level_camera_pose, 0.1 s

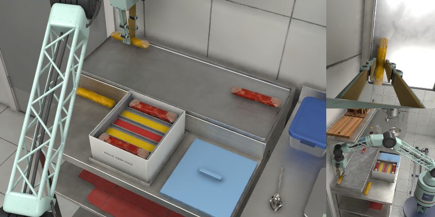R -141 1077 1572, 1 100 3, -51 3 -86, 34. Base. Camera 1209, 0 69 72, 100 0 0
R465769643501600503449503414034 B500500500

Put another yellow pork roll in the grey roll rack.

R465765643503600505449505414033
